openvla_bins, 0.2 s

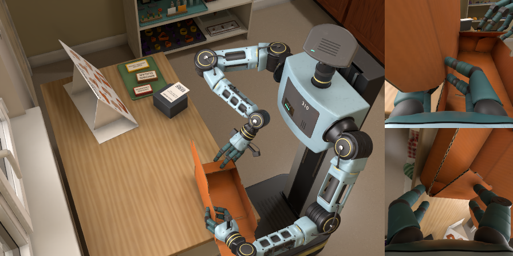R 132 124 1692, -53 71 46, -53 15 -84, 86, tips 18 -50 131, 19 52 131, -19 49 131, -19 -49 131. L 72 305 1552, -47 -51 72, 88 -31 35, 0, tips 19 -1 127, 19 -13 130, -19 -10 132, -19 2 128. Base. Camera 1477, 1 -63 -77

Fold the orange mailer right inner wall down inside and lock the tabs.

125 131 126 125 119 118 190 128 128 128 128 127 128 128 128 128 128 128 128 128 128 128 128 128 128 0 128 128 128 128 128 128 128 128 128 128 128 128 128 128 128
